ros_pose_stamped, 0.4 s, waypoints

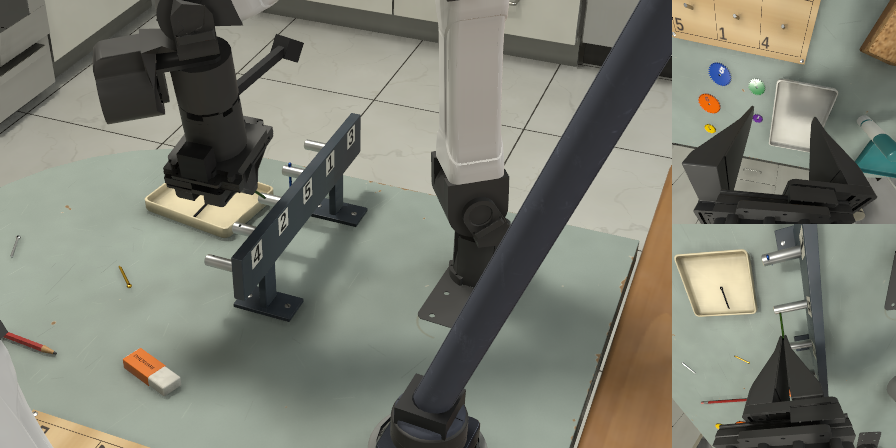R 285 -206 107, 0 -17 -99, -100 -6 1, 2. L 397 293 109, -3 -9 -100, -3 100 -9, 75. Camera -222 607 727, 37 -73 -58, -90 -44 -1
right_pose: {position: {x: 0.2854, y: -0.2062, z: 0.1067}, orientation: {x: 0.726, y: -0.683, z: 0.060, w: 0.061}}
right_gripper: {position: 0.0024}
left_pose: {position: {x: 0.3974, y: 0.2935, z: 0.1091}, orientation: {x: 0.016, y: -0.999, z: 0.045, w: 0.014}}
left_gripper: {position: 0.0750}

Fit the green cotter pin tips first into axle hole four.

right_pose: {position: {x: 0.2836, y: -0.1874, z: 0.1235}, orientation: {x: 0.742, y: -0.670, z: 0.010, w: 0.019}}
right_gripper: {position: 0.0000}
